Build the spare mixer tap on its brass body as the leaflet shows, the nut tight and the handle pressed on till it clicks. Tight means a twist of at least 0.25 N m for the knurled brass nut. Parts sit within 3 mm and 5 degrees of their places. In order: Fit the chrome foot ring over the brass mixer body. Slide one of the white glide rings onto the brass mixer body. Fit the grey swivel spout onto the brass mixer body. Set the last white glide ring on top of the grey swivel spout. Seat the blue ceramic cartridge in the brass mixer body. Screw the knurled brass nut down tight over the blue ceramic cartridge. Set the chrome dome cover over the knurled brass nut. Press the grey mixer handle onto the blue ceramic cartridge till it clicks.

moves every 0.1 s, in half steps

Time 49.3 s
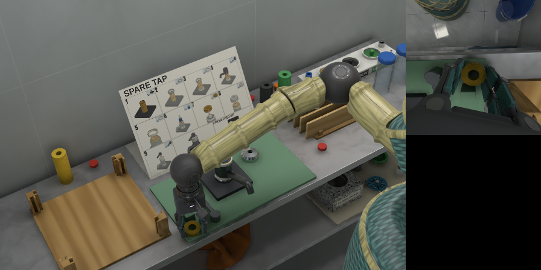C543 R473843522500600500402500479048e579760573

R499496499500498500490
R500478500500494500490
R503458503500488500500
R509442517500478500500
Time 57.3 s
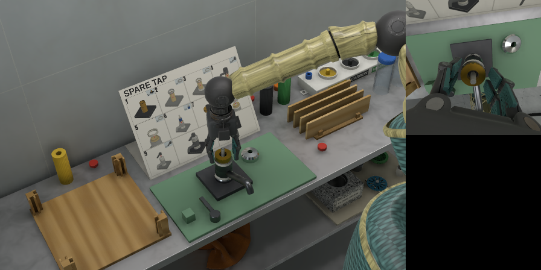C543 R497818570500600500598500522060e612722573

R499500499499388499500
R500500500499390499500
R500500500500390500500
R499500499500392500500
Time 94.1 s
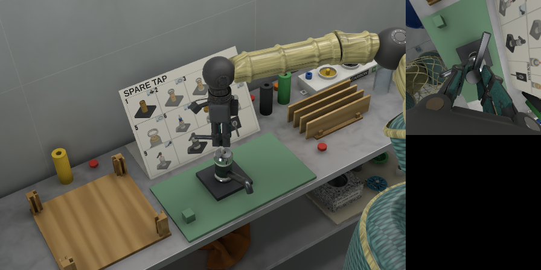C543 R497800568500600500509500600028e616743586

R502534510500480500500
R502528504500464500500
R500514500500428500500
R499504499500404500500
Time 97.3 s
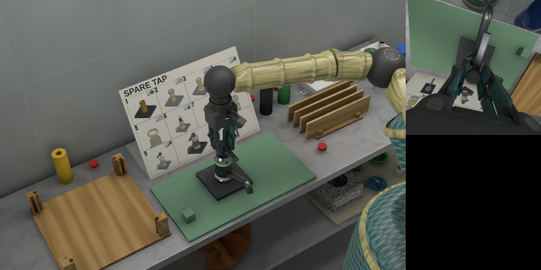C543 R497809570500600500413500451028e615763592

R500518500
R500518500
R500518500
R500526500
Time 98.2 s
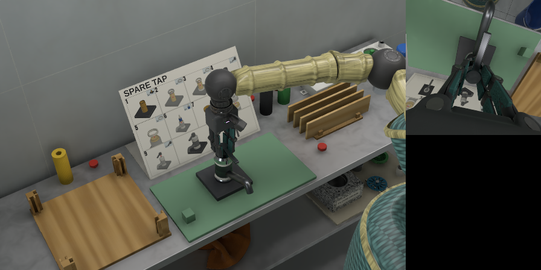C543 R497811570499600501413500451028e615764592

R500522500
R501514501
R501504501
R503498500
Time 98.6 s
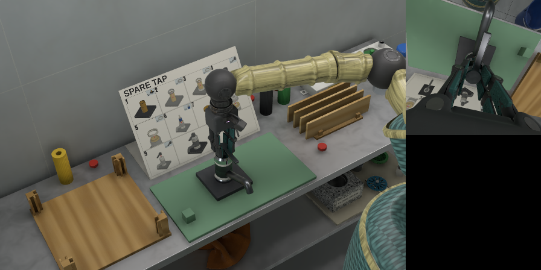C543 R497811570499600501413500451028e615764592

R503496500
hold
hold
R503496500499500499520
hold
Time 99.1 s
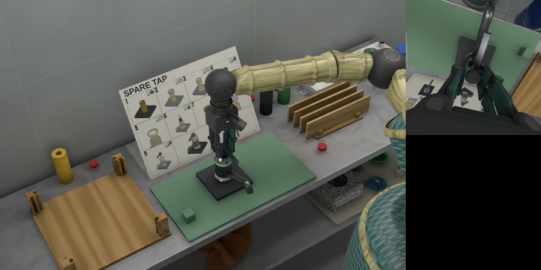C543 R497811570499600500413499451037e616764592

hold
hold
R499488499e496500499
R500464500e496488496
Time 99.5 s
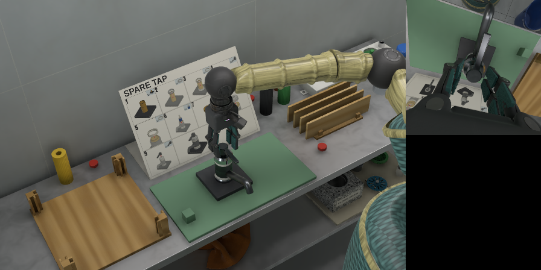C543 R498809570500600500413500451049e616764592

R503438497500500500540e498472493
R510414492500500500540
R525412482501500499540
R545420471501500499540e538436491
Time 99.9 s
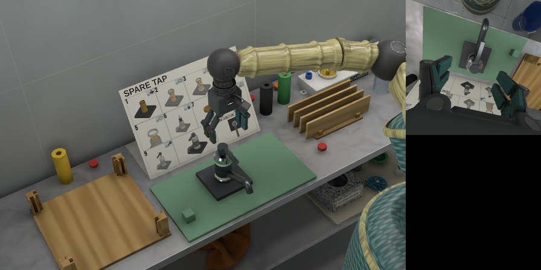C543 R501792567500600500413500451095e617755590

R555444463e549432491
R550466469e545452495
R532486480
R512498492
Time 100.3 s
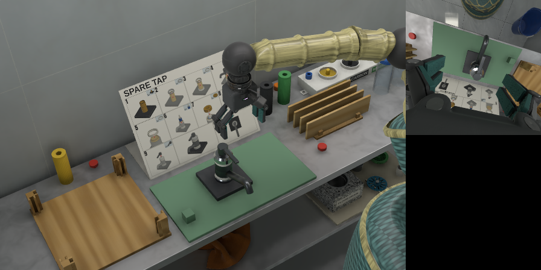C543 R510785562500600501413500451112e626745589

hold
R499500499
hold
hold
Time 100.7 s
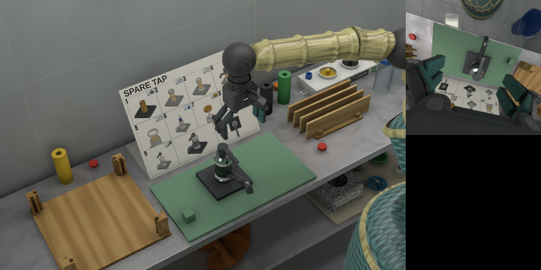C543 R510785562500600500413500451112e626745589

hold
hold
hold
hold
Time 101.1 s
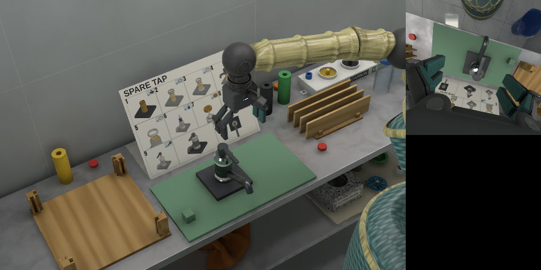C543 R510785562500600500413500451112e626745589

hold
hold
hold
hold
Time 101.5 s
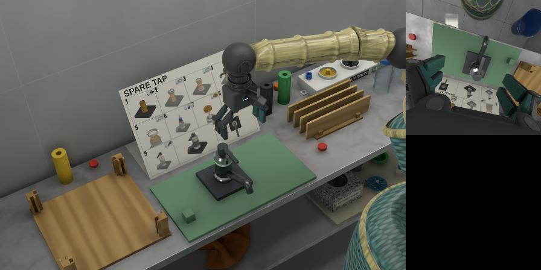C543 R510785562500600500413500451112e626745589

done
